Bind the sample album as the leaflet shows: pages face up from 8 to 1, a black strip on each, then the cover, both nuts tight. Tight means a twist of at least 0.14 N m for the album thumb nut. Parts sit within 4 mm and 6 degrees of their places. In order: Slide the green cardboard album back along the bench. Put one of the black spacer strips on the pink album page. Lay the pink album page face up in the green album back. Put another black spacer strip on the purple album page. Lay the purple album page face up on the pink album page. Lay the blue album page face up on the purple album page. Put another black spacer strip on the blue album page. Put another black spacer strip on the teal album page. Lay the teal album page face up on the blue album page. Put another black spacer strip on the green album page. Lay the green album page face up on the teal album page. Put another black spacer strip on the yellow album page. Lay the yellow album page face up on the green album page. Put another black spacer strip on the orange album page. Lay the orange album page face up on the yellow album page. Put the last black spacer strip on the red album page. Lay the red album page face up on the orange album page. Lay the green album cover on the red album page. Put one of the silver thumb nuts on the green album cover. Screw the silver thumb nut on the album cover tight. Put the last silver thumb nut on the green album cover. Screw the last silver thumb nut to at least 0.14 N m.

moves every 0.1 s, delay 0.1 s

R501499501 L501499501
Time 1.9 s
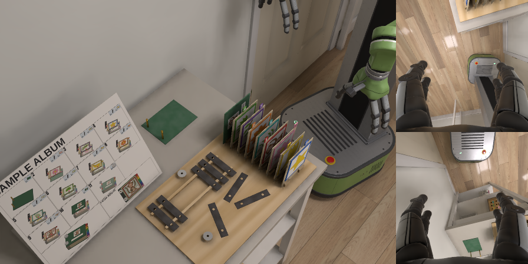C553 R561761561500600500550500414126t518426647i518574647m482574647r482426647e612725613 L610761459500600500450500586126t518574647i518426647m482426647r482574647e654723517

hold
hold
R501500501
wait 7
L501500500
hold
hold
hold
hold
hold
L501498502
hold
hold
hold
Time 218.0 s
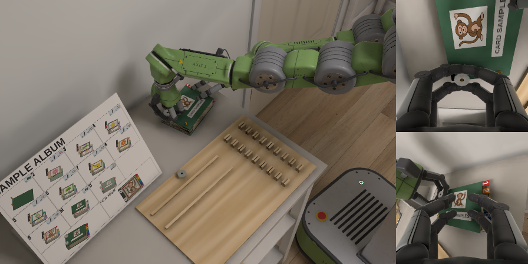C553 R495793506416554489528560575022t518481647i518519646m482519647r482481646e622738510 L469802487500600500571500430000t518505631i518495631m482496631r482504631e543728466

L502500499500556500500
L502499499500556499500
L502499500500556499500
L502499500500556500500
L502499500501556500500
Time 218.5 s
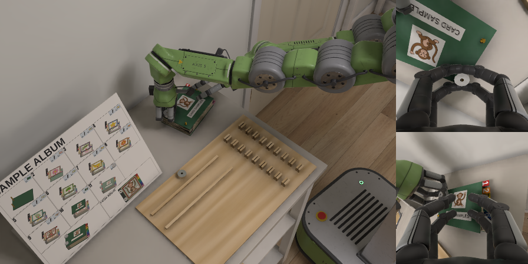C553 R495793506416554489528560575022t518481647i518519646m482519647r482481646e622738510 L469802487501600500480500402000t518505631i518495631m482496631r482504631e543728466

L502499500500556500500
L502500499500556500500
L502500499500556500500
L502499499500556500500
L502499500500556500500
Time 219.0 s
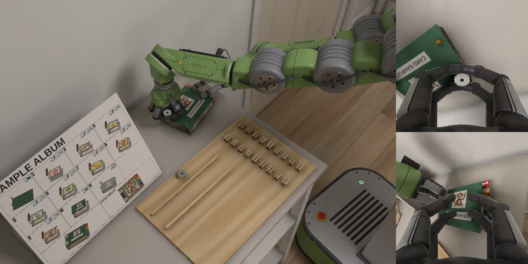C553 R495793506416554489528560575022t518481647i518519646m482519647r482481646e622738510 L469802487501600500407500464000t518505631i518495631m482496631r482504631e543728466

L501500500500556500500
L501499500500556500500
Rm500517502 L502499500501553500500t500489492
L502500499501534500500t500494494i500512491m500510491r500490491
Lt500503498i500499496m500498497r500502497
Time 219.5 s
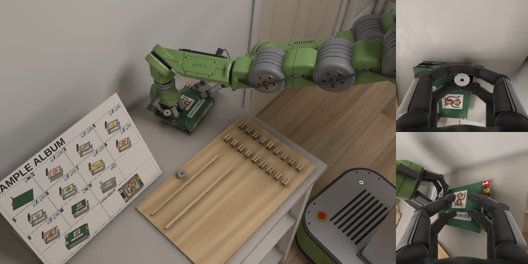C553 R495793506416554489528560575022t518481647i518519646m482519646r482481646e622738510 L469802487501600500417501555000t518505631i518495631m482496631r482504631e543728466

L502499499500502501500t500510499i500490499m500489499r500511499
Rm500516503 Lt500511501i500488501m500488501r500511501
L501498500t500509502i500489502m500490502r500510502
Lt500503501i500496501
Lr500502500
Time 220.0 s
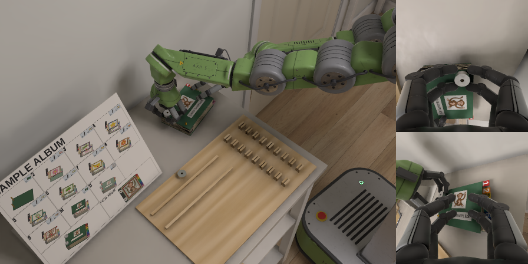C553 R495793506416554489528560575022t518481647i518519646m482519646r482481646e622738510 L469802487500600500419500559017t518517631i518483631m482484631r482516631e543729466

Rm500516504 Lt500499500
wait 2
Le497491501
Re500500500
Re500504500 L501496500500500500500t500504500i500496500m500496500r500504501e497486501
L502492500t500508500i500492500m500492500r500508501
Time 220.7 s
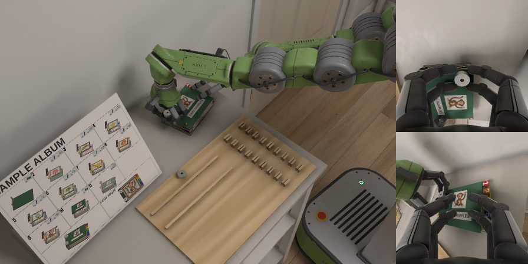C553 R495793506416554489528560575022t518481647i518519646m482519647r482481646e622739510 L469802487500600500419500559017t518516631i518484631m482484631r482516630e543727466

L501486500500492500500r500508500
L503492500500472500500
Rm500515503 L502497500500454500500
L502499500500445500500
L501499500500444500500
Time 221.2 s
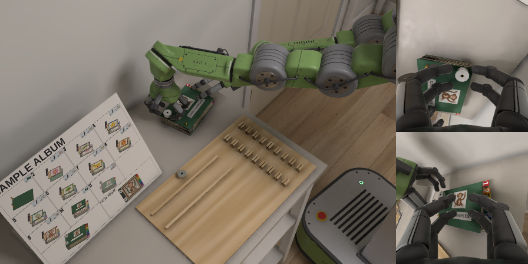C553 R495793506416554489528560575022t518481647i518519646m482519647r482481646e622739510 L470799487500600500404500527032t518524631i518476631m482476631r482525631e543725466

L502499499499444500500
L502499499499445500500e497493501
L502499500500445500500
L502499500500445500500
L501498500500444500500
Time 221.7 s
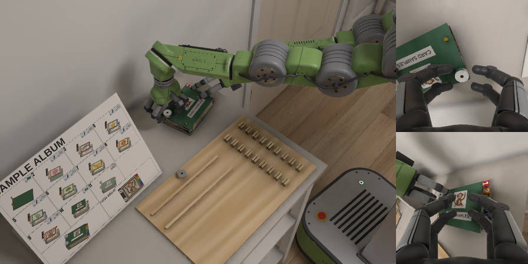C553 R495793506416554489528560575022t518481647i518519646m482519647r482481646e622739510 L470799487500600500424500435032t518524631i518476631m482476631r482525631e543721466

L502499500500445500500
L502499500500445500500
L502499500500444500500e497492501
Rm500514502 L501499500500444500500
L501501499500453500500
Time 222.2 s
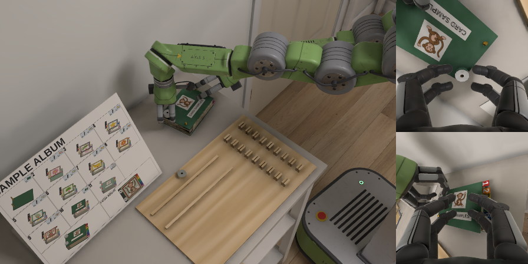C553 R495793506416554489528560575022t518481647i518519646m482519647r482481646e622739510 L469798487500600500513500401032t518524631i518476631m482476631r482525631e541715467

L499501497500473500500
L498504496
L496504496
L497504496
Rm500514503 L498504496500500501500e498503498
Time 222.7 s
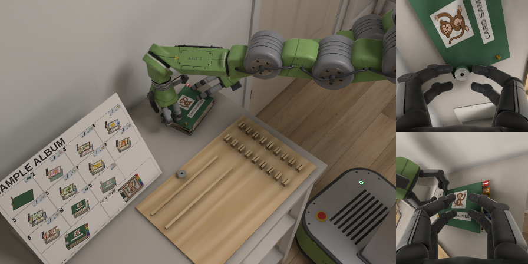C553 R495793506416554489528560575022t518481647i518519646m482519646r482481646e622739510 L467800486501600500554500416032t518524631i518476631m482476631r482525631e538715466

Re500499500 L500503496e498500499
hold
hold
hold
hold
